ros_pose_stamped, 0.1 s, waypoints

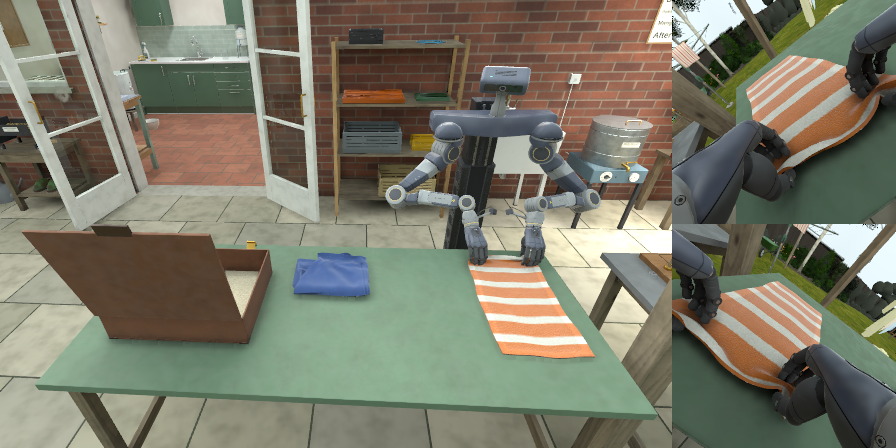R 414 -92 814, 10 12 -99, 99 9 11, 22, tips 16 33 122, 21 67 124, 4 72 124, -13 71 122, -27 73 109. L 417 86 814, 9 -11 -99, -99 13 -10, 22, tips 16 -33 122, 21 -68 125, 4 -72 124, -12 -71 122, -28 -73 109. Base. Camera 1671 -611 1744, -85 -5 -52, -5 100 -2
right_pose: {position: {x: 0.4144, y: -0.0919, z: 0.8138}, orientation: {x: -0.670, y: -0.739, z: -0.077, w: 0.002}}
right_gripper: {position: 0.0217}
right_thumb: {thumb_x: 0.0161, thumb_y: 0.0332, thumb_z: 0.1219}
right_index: {index_x: 0.0205, index_y: 0.0675, index_z: 0.1239}
right_middle: {middle_x: 0.0041, middle_y: 0.0723, middle_z: 0.1240}
right_ring: {ring_x: -0.0127, ring_y: 0.0713, ring_z: 0.1215}
right_little: {little_x: -0.0275, little_y: 0.0729, little_z: 0.1092}
left_pose: {position: {x: 0.4168, y: 0.0859, z: 0.8140}, orientation: {x: 0.656, y: -0.751, z: 0.070, w: 0.004}}
left_gripper: {position: 0.0220}
left_thumb: {thumb_x: 0.0160, thumb_y: -0.0329, thumb_z: 0.1221}
left_index: {index_x: 0.0207, index_y: -0.0679, index_z: 0.1246}
left_middle: {middle_x: 0.0041, middle_y: -0.0720, middle_z: 0.1242}
left_ring: {ring_x: -0.0125, ring_y: -0.0714, ring_z: 0.1215}
left_little: {little_x: -0.0277, little_y: -0.0735, little_z: 0.1094}
base: {forward: 0.0000, left: 0.0000, turn_left: 0.000}

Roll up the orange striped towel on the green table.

right_pose: {position: {x: 0.4164, y: -0.0918, z: 0.8118}, orientation: {x: -0.669, y: -0.739, z: -0.080, w: -0.002}}
right_gripper: {position: 0.0340}
right_thumb: {thumb_x: 0.0147, thumb_y: 0.0214, thumb_z: 0.1239}
right_index: {index_x: 0.0205, index_y: 0.0705, index_z: 0.1249}
right_middle: {middle_x: 0.0041, middle_y: 0.0703, middle_z: 0.1250}
right_ring: {ring_x: -0.0117, ring_y: 0.0713, ring_z: 0.1215}
right_little: {little_x: -0.0275, little_y: 0.0739, little_z: 0.1092}
left_pose: {position: {x: 0.4188, y: 0.0860, z: 0.8120}, orientation: {x: 0.659, y: -0.748, z: 0.073, w: 0.002}}
left_gripper: {position: 0.0340}
left_thumb: {thumb_x: 0.0148, thumb_y: -0.0204, thumb_z: 0.1244}
left_index: {index_x: 0.0207, index_y: -0.0709, index_z: 0.1256}
left_middle: {middle_x: 0.0041, middle_y: -0.0710, middle_z: 0.1252}
left_ring: {ring_x: -0.0135, ring_y: -0.0714, ring_z: 0.1216}
left_little: {little_x: -0.0274, little_y: -0.0734, little_z: 0.1094}
base: {forward: 0.0001, left: 0.0004, turn_left: 0.000}
